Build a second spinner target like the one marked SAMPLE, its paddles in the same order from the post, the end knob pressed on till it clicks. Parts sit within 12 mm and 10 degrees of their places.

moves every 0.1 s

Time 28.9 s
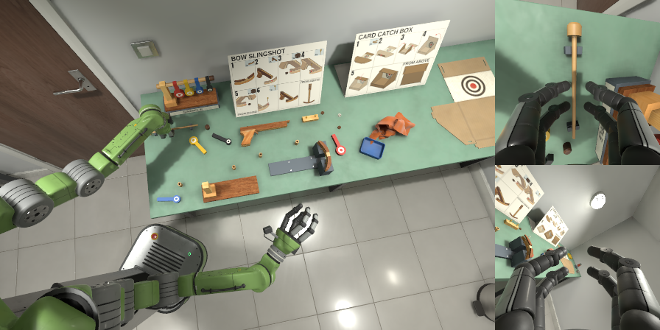C574 R549723275561489579530412464030t518477647i518523646m482523646r482477647e435733215 L409788379495596527483472594022t519519647i518481647m482481647r482519647e366717301

L498507500
L498513500500499500500
L498516500
L499514500500499499500
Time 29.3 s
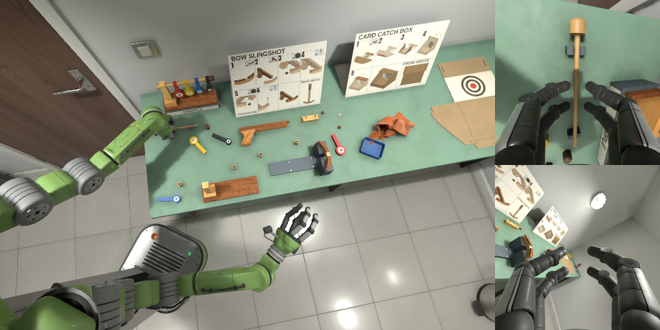C574 R550723275561489579530412464030t518477647i518523646m482523646r482477647e435733215 L409794379494596527482472594022t519519647i518481647m482481647r482519647e366716302

L499509499
hold
hold
L498499499
Lt500497500i500503500m500503500r500496500
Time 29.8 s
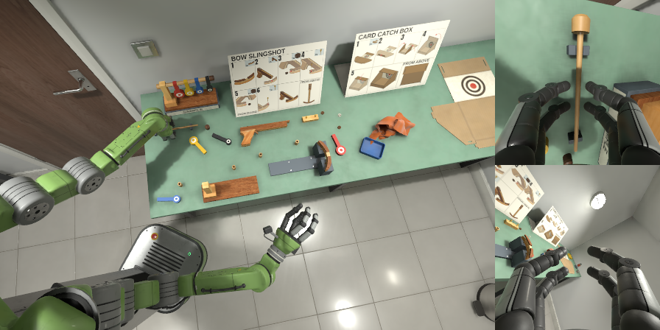C574 R549723275561489579530412464030t518477647i518523646m482523646r482477647e435733215 L409795379495596527481472594022t519519647i518481647m482481647r482519647e367715302

Lt500495500i500505500m500506500r500494500
Lt500495500i500505500
Lt500495500i500505500m500506500r500494500
Lt500495500i500505500
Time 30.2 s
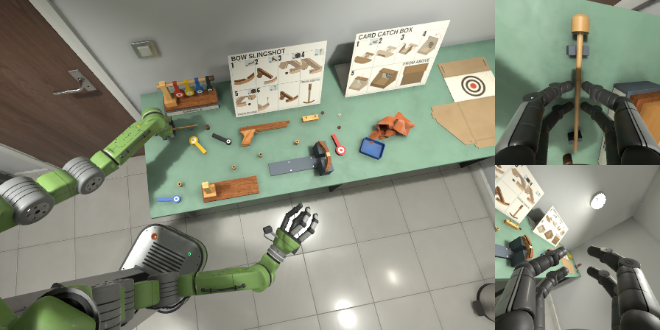C574 R550723275561489579530412464030t518477647i518523646m482523646r482477647e435733215 L409795379495596527481472594010t519513647i518487647m482488647r482512647e367715302

Lt500496499i500506498m500506498r500493498
Lt500498500i500502500m500502500r500499500
L499496500
L499493500
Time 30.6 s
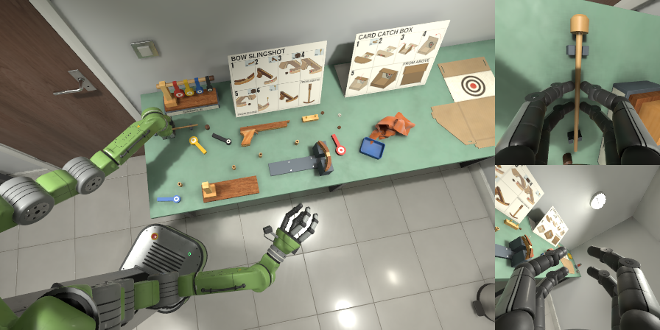C574 R550723275561489579530412464030t518477647i518523646m482523646r482477647e435733215 L409794379495596527481472594006t519511647i518489647m482489647r482511647e367715302

L499492499i500502500m500502499r500499499
L498493499
L498495499t500498499m500502499r500498499
Li500503499m500502499
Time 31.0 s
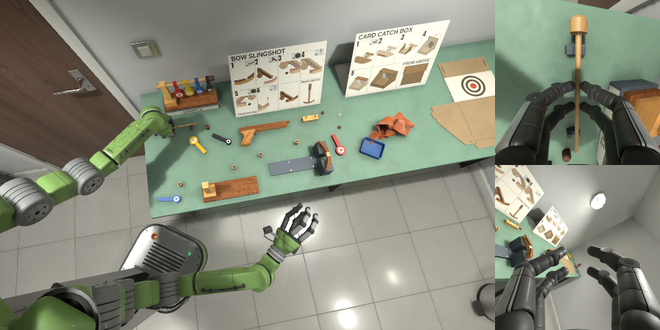C574 R549723275561489579530412464030t518477647i518523646m482523646r482477647e435733215 L409792379495596527481472594006t519511647i518489647m482489647r482511647e366716302

hold
Lr500497499
Li500503499m500502499
L499497499
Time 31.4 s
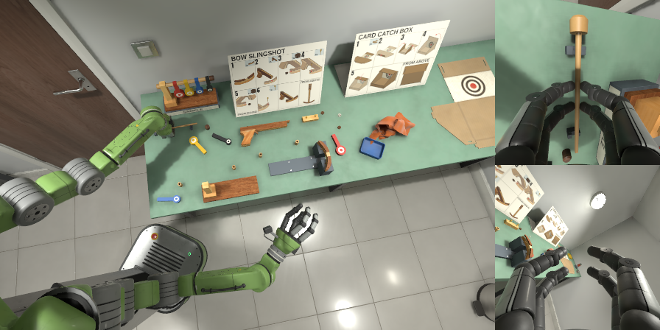C574 R550723275561489579530412464030t518477647i518523646m482523646r482477647e435733215 L409792379495596527481472594005t519511647i518489647m482489647r482511647e366716302

L499490498
L499481495i500504499m500503499r500497499
L499473486500501500500
L499469474t500498499
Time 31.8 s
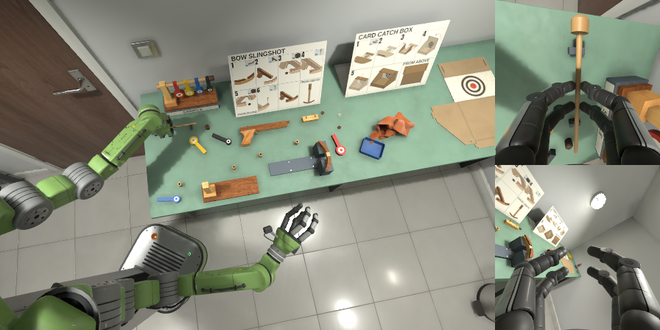C574 R550723275561489579530412464030t518477647i518523646m482523646r482477647e435733215 L409784375495596528482472594005t519511647i518490647m482489647r482511647e365719299

L499470460
L500472450t499497499r500496499
L499476442499500501500i500503498e490521466
L498479439e488519468
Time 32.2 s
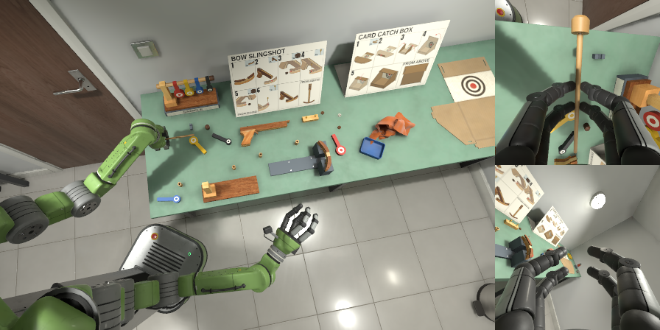C574 R550723274561489579530412464030t518477647i518523646m482523646r482477647e435734215 L409773355495596528482472594005t518511647i518490647m482489647r482510647e360728285

L498484437498500501500e487516469
L499485437m500504499e487511470
L500488435498500501500t501497498e488509472
L502489435e489507474
